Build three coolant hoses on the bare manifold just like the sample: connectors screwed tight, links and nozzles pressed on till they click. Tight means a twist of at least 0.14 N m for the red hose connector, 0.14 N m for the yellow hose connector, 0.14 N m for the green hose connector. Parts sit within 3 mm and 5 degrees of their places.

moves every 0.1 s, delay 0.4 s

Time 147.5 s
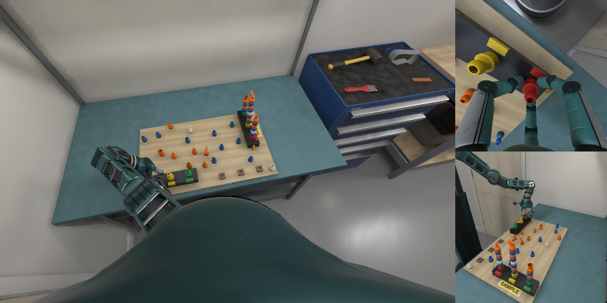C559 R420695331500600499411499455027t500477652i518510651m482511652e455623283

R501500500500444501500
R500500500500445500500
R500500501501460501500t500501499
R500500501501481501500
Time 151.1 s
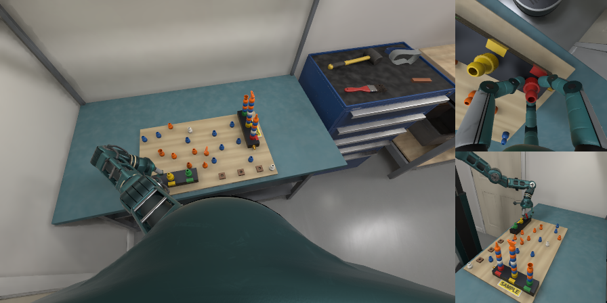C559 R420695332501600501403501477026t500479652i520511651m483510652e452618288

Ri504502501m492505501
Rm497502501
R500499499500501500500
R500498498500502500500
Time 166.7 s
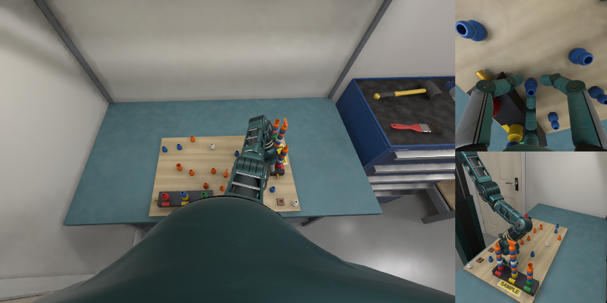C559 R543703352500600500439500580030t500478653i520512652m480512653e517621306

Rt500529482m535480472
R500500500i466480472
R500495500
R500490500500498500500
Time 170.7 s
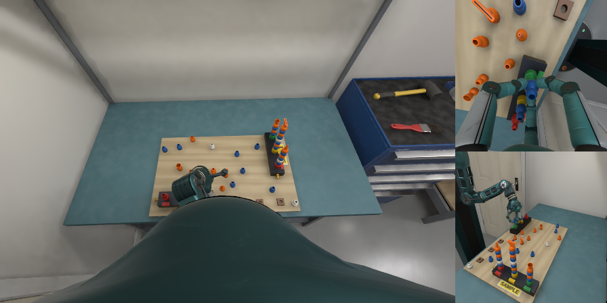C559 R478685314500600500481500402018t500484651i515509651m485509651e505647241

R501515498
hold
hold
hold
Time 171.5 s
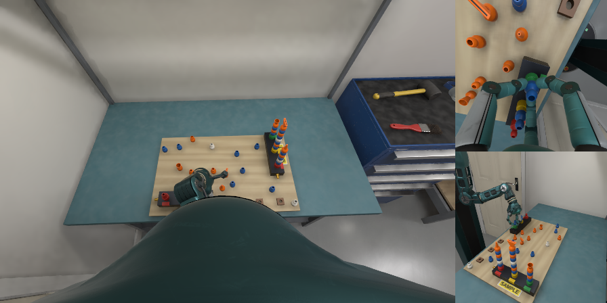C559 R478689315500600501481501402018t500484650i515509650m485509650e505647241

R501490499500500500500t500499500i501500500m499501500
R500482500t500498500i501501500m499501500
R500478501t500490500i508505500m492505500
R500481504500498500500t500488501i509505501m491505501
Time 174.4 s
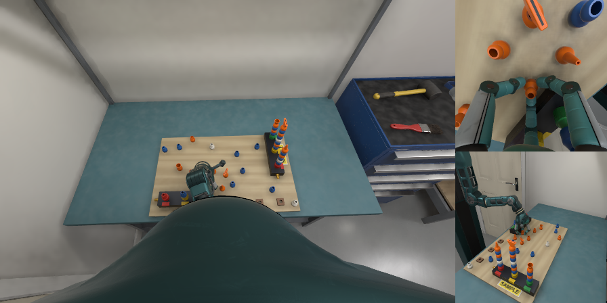C559 R478704329500600500504500400020t500481651i515509651m485509651e501647249

R500483499
R500468499
R500457498500501500500
R500448494500504500500
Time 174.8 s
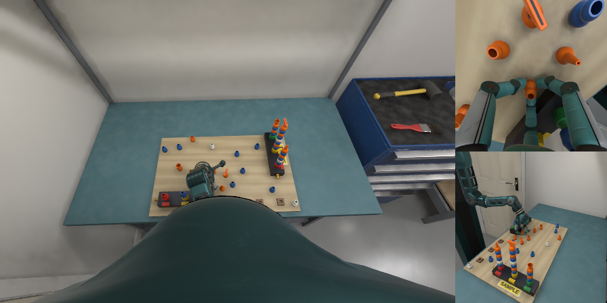C559 R478703328500600500504500400018t500482651i515509651m486508651e501647249

R501447489500506500500
R500455484500508500500
R500467481499509500500
R499478476499511500500
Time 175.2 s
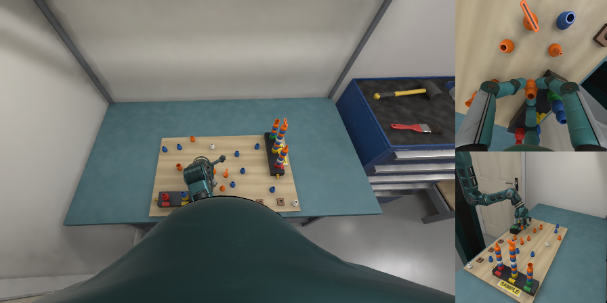C559 R478687327500600500502500400018t500482651i515509651m486508651e501647250

R499485473499511500500
R499494480499508500500
R500500490499504500500
R500505497
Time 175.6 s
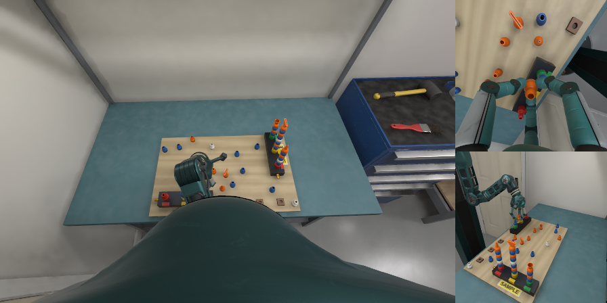C559 R478672320500600501489501401018t500482651i515509651m486508651e501647249

R500506499
hold
hold
R500500500
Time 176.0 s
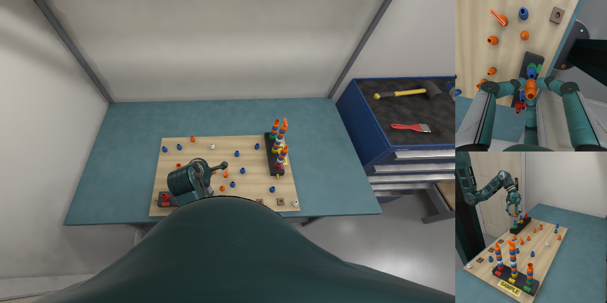C559 R478671314500600500481500402018t500482651i515509651m486508651e502647247

hold
R500502500
R499511500
R499521499
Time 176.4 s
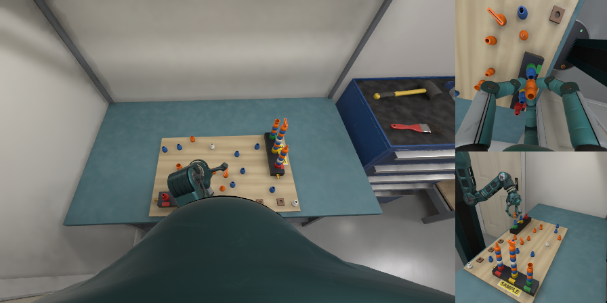C559 R478672314500600500481500402018t500482651i515509651m486508651e502647246

R499522499
R500516499
R500512500
R500511500
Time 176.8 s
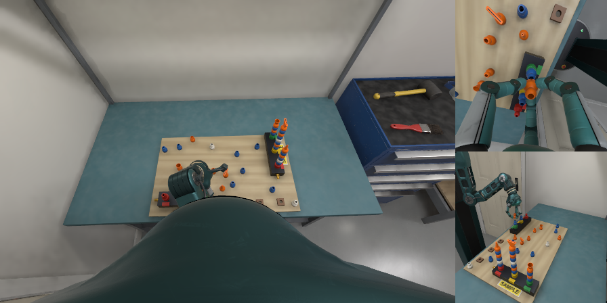C559 R478677314500600500482500402018t500482651i515509651m486508651e503647244

R500513500
R500516499499500499500
R500515498
hold
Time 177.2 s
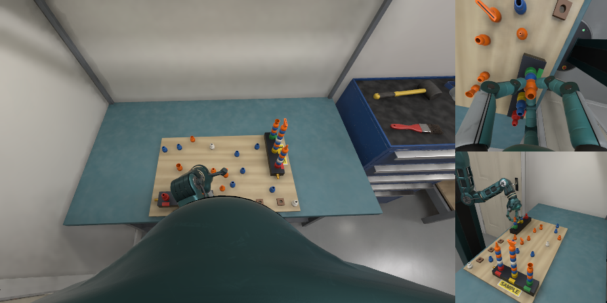C559 R478683314500600500481500402018t500482651i515509651m486508651e504647242

hold
R500506499498500500500t500514493i481489489m519489489
R500500499499500500500t500499500i499500500m501500500
R500500500i501500500m499500500
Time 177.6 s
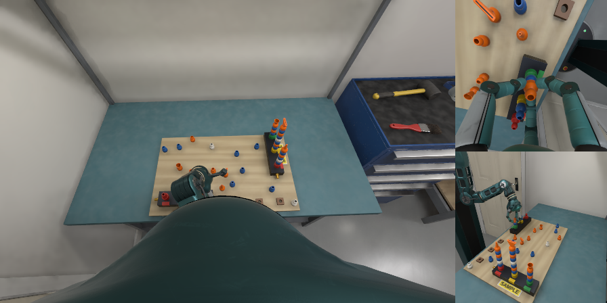C559 R478684315500600501481501402018t500482650i515509650m486508650e504647243

R500498500t500499500
R500490500t500499500i501500500m499500500
R500481500t500498500i501501500m499501500
R501476501500501500500t500490500i509505500m490506500
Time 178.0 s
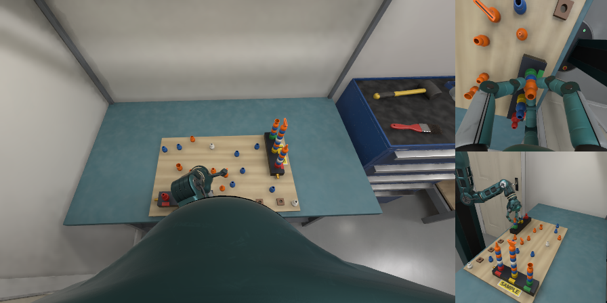C559 R478683314500600500481500402022t500480651i517510651m484509651e505647242

R506477503500503500500t500490501i509505501m490506501
R518477511500510500500i508505501
R532480519500517500500t500497501m496502501
R543489525500522500500m498501501
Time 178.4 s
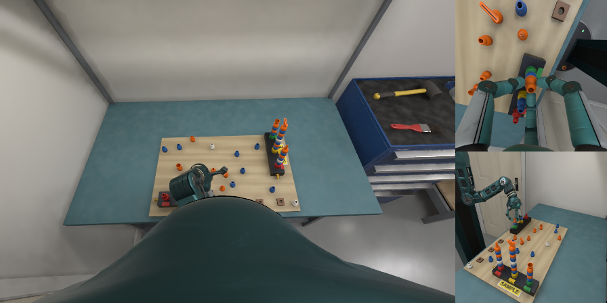C559 R478677314500600500481500402028t500476651i519511651m482511651e503647244

R547503525500524500500
R546521523500522500500
R540535520500519499500
R529541515500514499500
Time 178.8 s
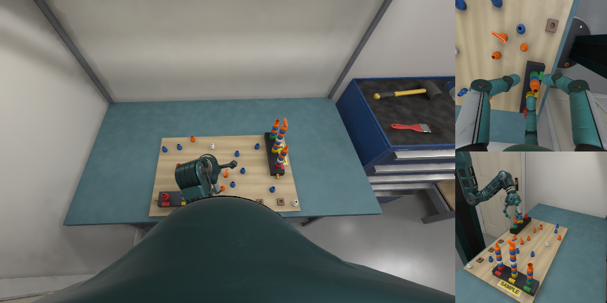C559 R490669320500600500461500408045t500469652i527515652m474515652e501647251

R518541510501509499500
R509535505501504499500
R503528502
R500519500
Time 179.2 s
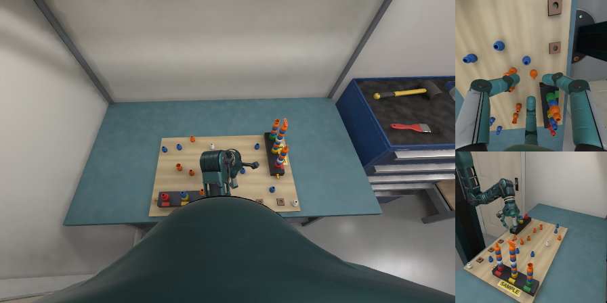C559 R506681329499600499438499422046t500469652i527515652m473516652e501647254

R499513499
hold
R500502500
hold
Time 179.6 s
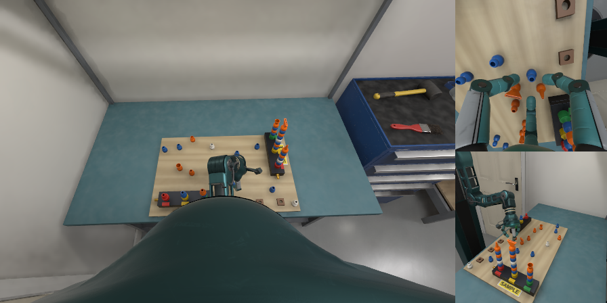C559 R508693330500600500435500424046t500469652i527515652m473516652e502647252

hold
R500516500t500502500i499499500m502499500
R500529500t500508500i494496500m507496500
R500528499t500511500i491495500m510494500
R500516500t500511500i491495500m510494500
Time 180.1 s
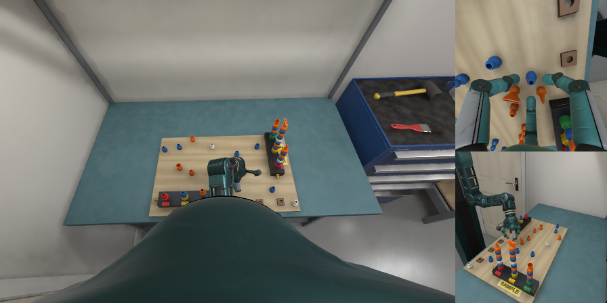C559 R508694330500600500435500424046t500469652i527515652m473516652e502647251

R500507500t500504500i496498500m501499499
R500503500t500508497i490494496m511494495
R500503499t500519490i476486485m524486485
Rt500529482i466480473m535480473
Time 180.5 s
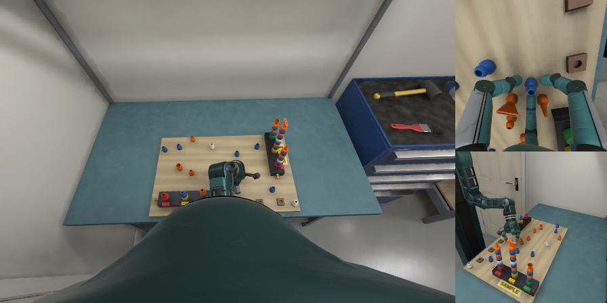C559 R508703330500600500435500424030t500477652i521512652m480512653e502647251

Rt500529482i466480472m535480472
R499500499
R499493499
R499484499
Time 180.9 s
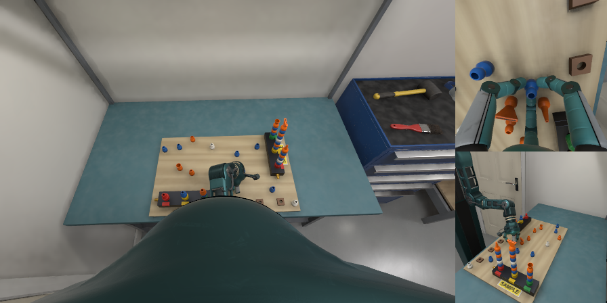C559 R508704330500600501435501424019t500482651i516509651m485509651e502647251

R498474499t500527483
R495467497500498500500
R487459493500494500500
R478454488499489500500
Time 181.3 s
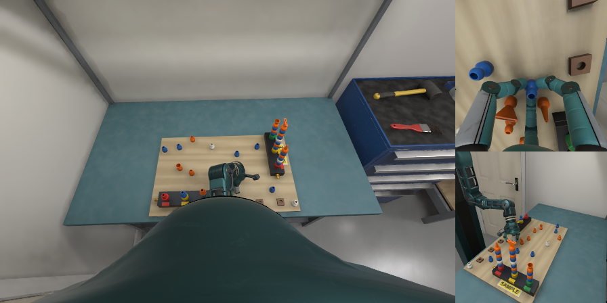C559 R508702330500600500435501424018t500483651i516509650m485508650e502647250

R470456483499486500500
R465460481499483500500
R460464478499480500500
R458468478499478501500
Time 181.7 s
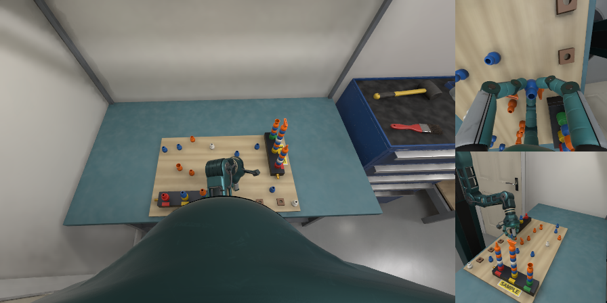C559 R504688328500600501439501421018t500483651i516509650m485508650e501647250

R461474480499480501500
R468481484499483500500
R480492490499489500500
R490501496499495501500
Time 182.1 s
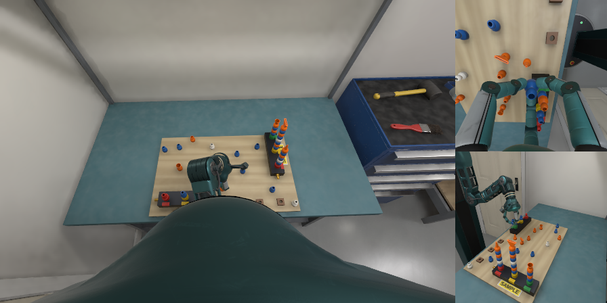C559 R490671320501600501461501408018t500483651i516509650m485508650e501647249

R497506499
R500507500
R501505500
R500502500
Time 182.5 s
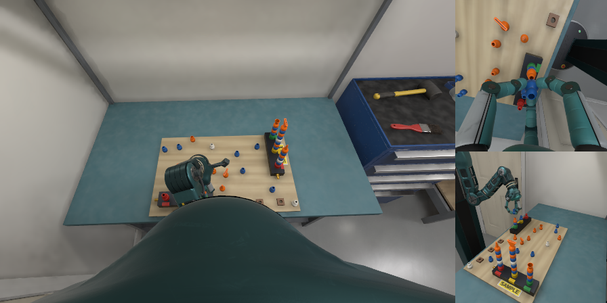C559 R479665314501600501481501402018t500483651i516509650m485508650e500647250

Ri467480473
hold
R500502500
R500511500
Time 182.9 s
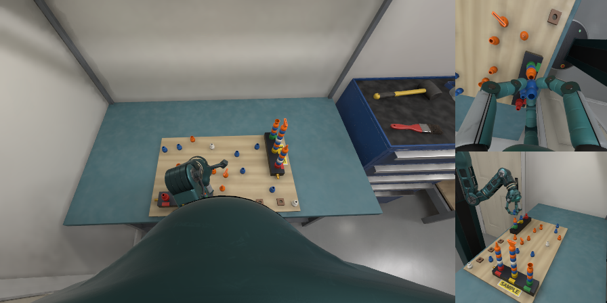C559 R478667314500600500481500402018t500483651i516509650m485508650e501647249

R500520500i467480473
R500521500i467480473
R500516500i467479473
R500512500i467479473
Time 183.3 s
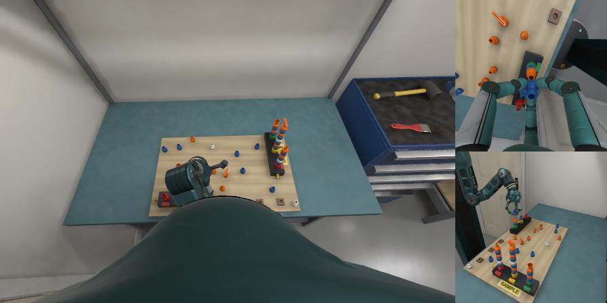C559 R478669314500600500481500402018t500483651i516509650m485508650e501647248

R500511500i467479473
R500514499i467479473
R500515499499500500500i467479473
R501515498
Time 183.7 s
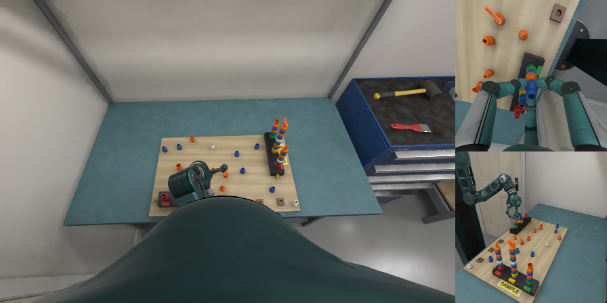C559 R478676314500600500481500402018t500483651i516509650m485508650e503647245

R501514499498500499500
hold
hold
hold
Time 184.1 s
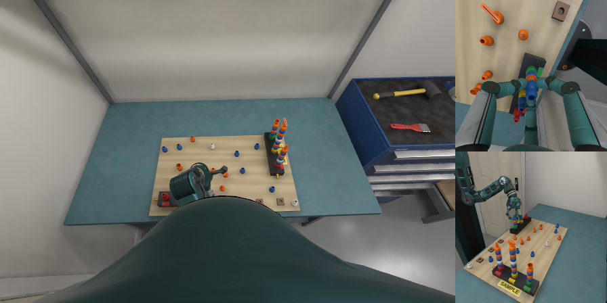C559 R478679315500600501481501402018t500483650i515509650m485508650e503647245

R500506499t500514493i481489489m519489489
R500501500499500500500t500501500i499500500m501500500
R500500501t500499500i501500500m499500500
R500499500t500499500i501500500
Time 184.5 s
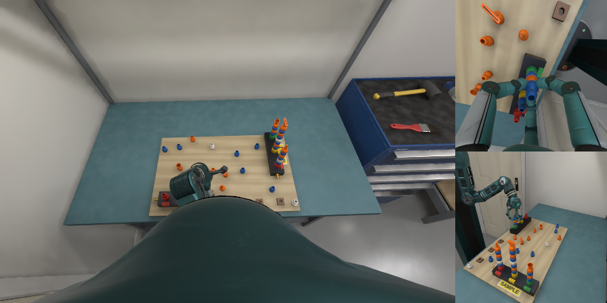C559 R478679315500600501481501402018t500483650i515509650m485508650e503647245

R500491499t500498500i501500500m499500500
R500482500t500498500i501501500m499501500
R501477502t500490500i508505500m491505500
R503477505500502500500t500490501i508505501m490506501
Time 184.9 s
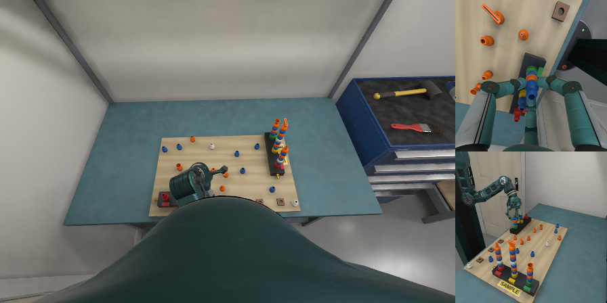C559 R478678314500600500481500402023t500481651i518510651m483510651e504647244

R509479515500509500500t500491501i507504501
R516481527500516500500t500496501i504502501
R523485538500521500500i502501501m498501501
R528488545499524499500
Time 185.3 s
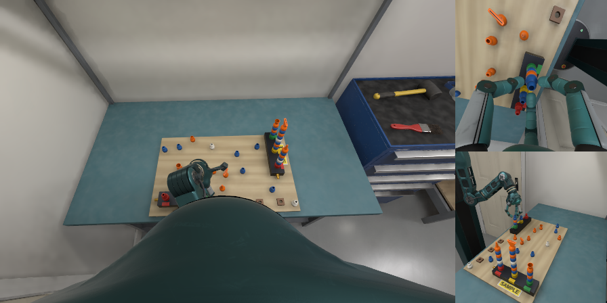C559 R479670315500600500480500402037t500473651i523513651m477513651e501647248

R532492547499525499500
R535495546500526499500
R538501542501525499500
R540504539501525499500
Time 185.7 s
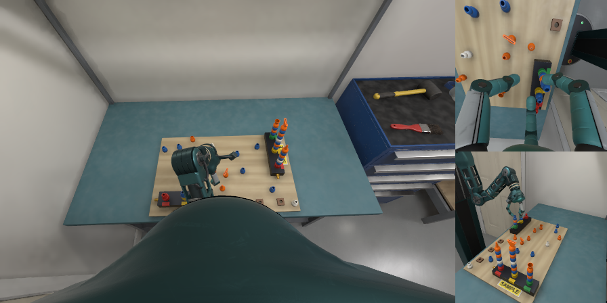C559 R487663329500600500454500411046t500469652i527516652m473516652e496646264

R541508537501525500500
R541509537501524500500
R541511536501523499500
R540511536501522499500
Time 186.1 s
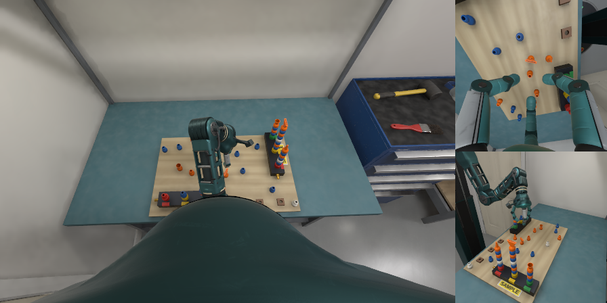C559 R502663346500600499426499433046t500469652i527516652m473516652e497641280

R540510536501522499500
R538509535501521499500
R535508532501519499500
R530507528501516500500
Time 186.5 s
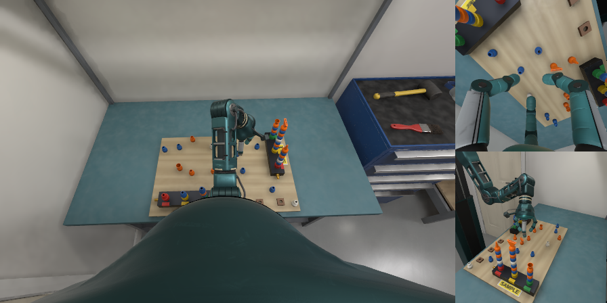C559 R519667361500600499408499462046t500469652i527516652m473516652e503633294

R523506523501512500500
R516504517501509499500
R510502510500506499500
R506501506
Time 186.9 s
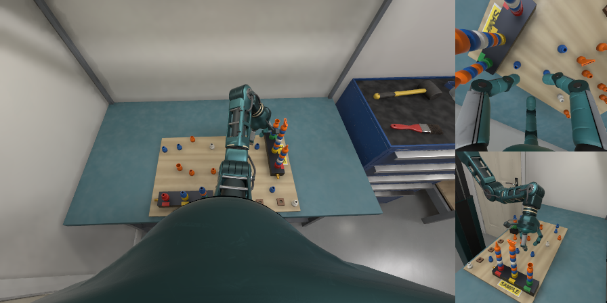C559 R534670374500600500401500488046t500469652i527516652m473516652e509621308

R502501503501501500500
hold
hold
hold
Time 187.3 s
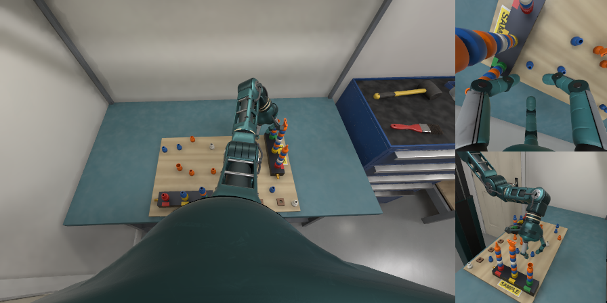C559 R539671380500600499400500497046t500469652i527516652m473516652e512613314

hold
hold
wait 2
R500502500
R500508500e500507501
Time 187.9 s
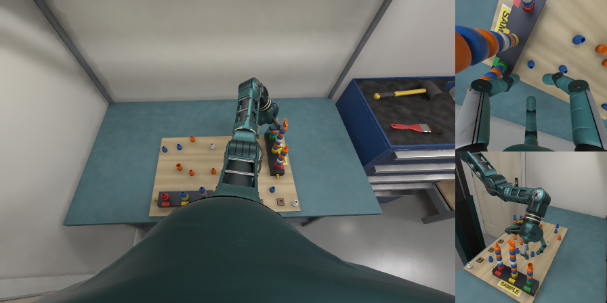C559 R539671380500600500400500498046t500469652i527516652m473516652e512614314

R500516500e500516501
R500524500e500522500
R500526500e500521500
R500524500e500520501
R500522500e500520501
R500519500e500520501
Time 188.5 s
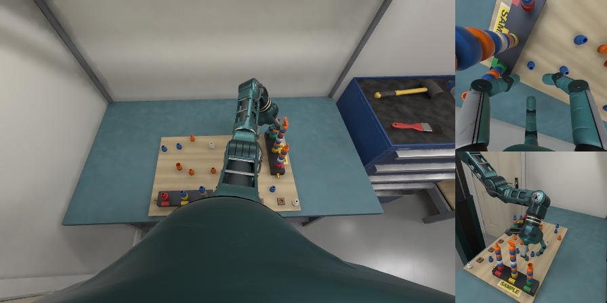C559 R539672380500600500400500498046t500469652i527516652m473516652e512615314

R500519500e500520500
R500519500e500520500
R500519500e500520500
R500512500e500519500
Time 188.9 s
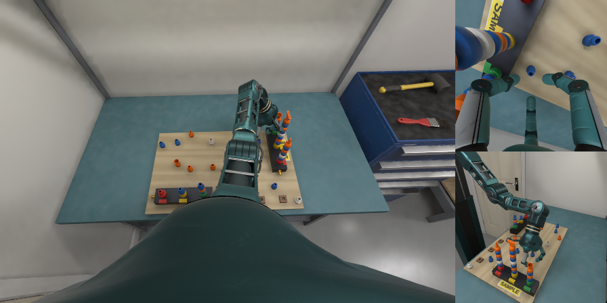C559 R539673380500600500400500498046t500469652i527516652m473516652e512615314

Re500511501
hold
hold
hold
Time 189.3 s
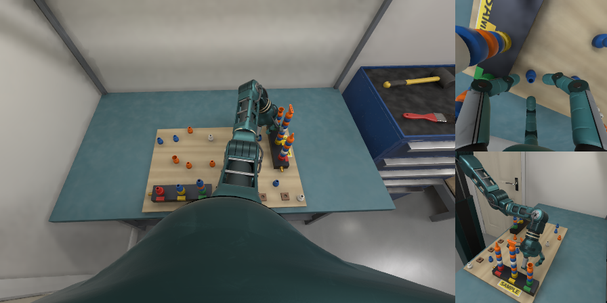C559 R539673380500600500400500498046t500469652i527516652m473516652e512615314

hold
R500517500t500504500i496498500m504498500
R500531500t500509500i492495500m509495500
R499529500t500511500i490494500m510494500
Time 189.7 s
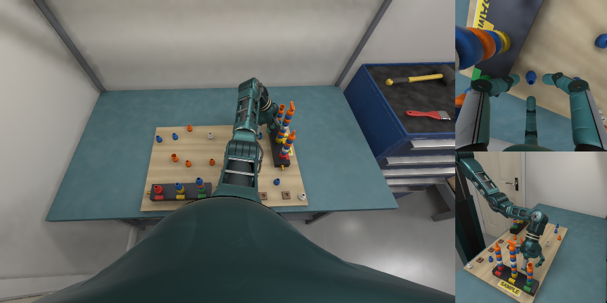C559 R539671380500600500400500498046t500469652i527516652m473516652e512614314

R500516501t500511500i490494500m510494500
R500507501t500507498i490494496m510494496
Rt500518491i478487486m522487486
Rt500526484i468481475m532481475
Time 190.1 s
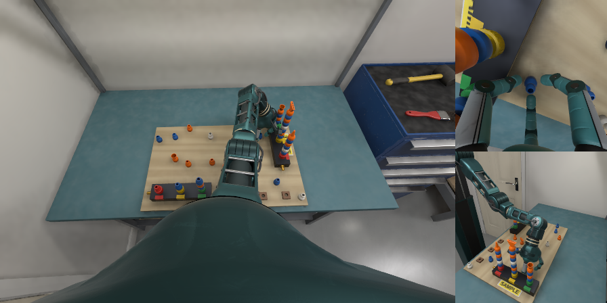C559 R539680380500600500400500498031t500477652i521512653m479512653e512613315

Rt500527484i467481475m532481475
Rt500527483i466480473m534480473
Rt500527483i466480472m534480472
R499495499
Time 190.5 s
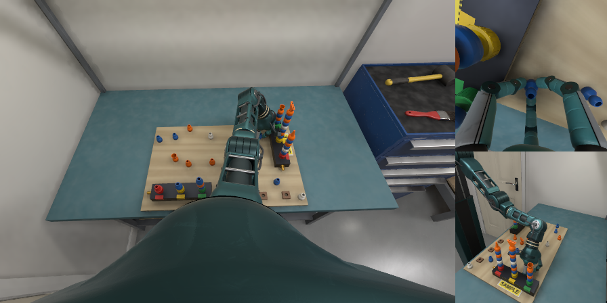C559 R539682381500600501400500498019t500483651i515509651m485509651e512612316

R498488499
R492484495500497500500
R484484488499493500500
R473483479499488500500
R465479474500484500500
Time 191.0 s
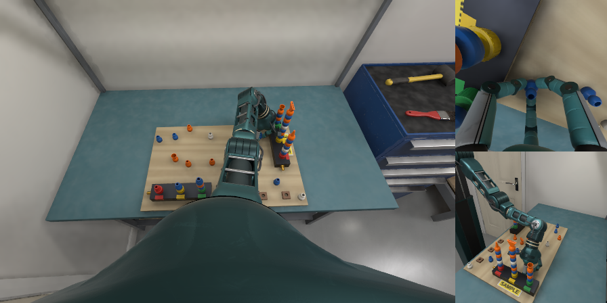C559 R539680380500600500400500498018t500483651i515509651m485509651e512613314

R460479471500482500500
R459480471499481500500
R459482470499480500500
R459483469499479500500
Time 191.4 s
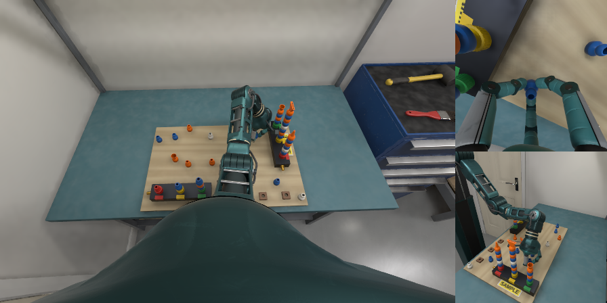C559 R529672373500600501402500482018t500483651i515509651m485509651e506625304

R458485469499479501500
R457486469499479501500
R456487468499478500500
R456488468499477500500
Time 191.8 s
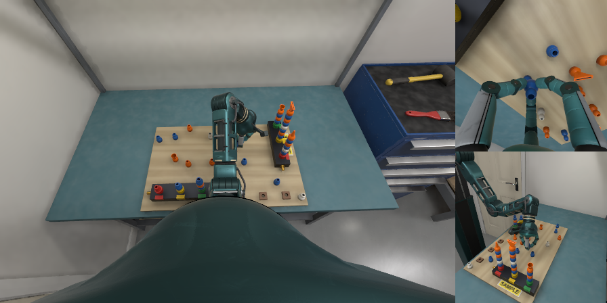C559 R513664361501600501410501456018t500483651i515509651m485509651e499634292

R455490468499476501500
R453490468499475501500
R451491468499473500500
R449492469499472500500
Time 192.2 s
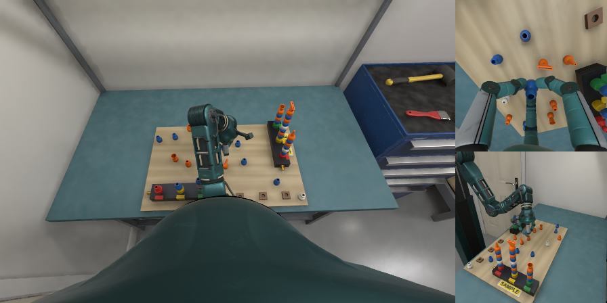C559 R495658348501600501428501431018t500483651i515509651m485509651e494639283

R447494469499472501500
R445495469499472501500
R443497468499471501500
R443498468499471501500
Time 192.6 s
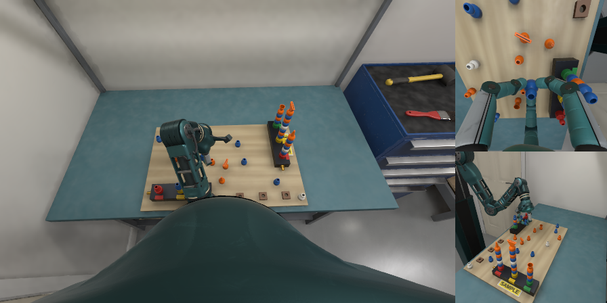C559 R475655334501600500458501409018t500483651i515509651m485509651e488642274

R447499469499473501500
R455500473500477501500
R469502481500484501500
R483504490499492501500
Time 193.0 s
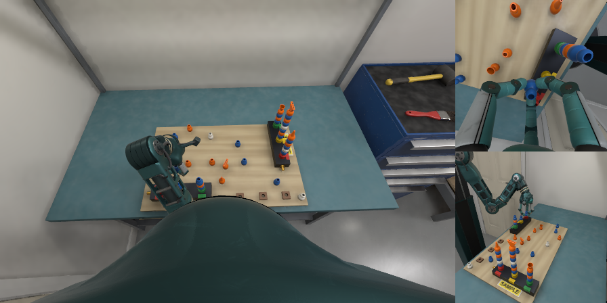C559 R452653321501600500498500400018t500483651i515509651m485509651e482642269

R493506496499497501500
R498506499
R500504500
hold
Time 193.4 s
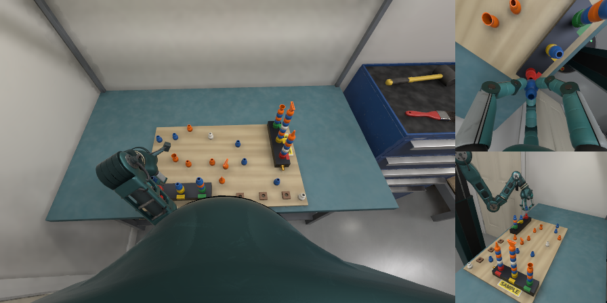C559 R439654313501600500522500402018t500483651i515509651m485509651e479642266

hold
R500511500
R501521501
R501522500
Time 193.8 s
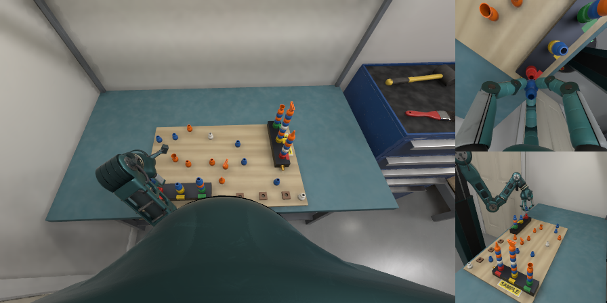C559 R438655313500600500523500403018t500483651i515509651m485509651e480643265

R501516500
R500512500
R500511500
R500513500500500499500
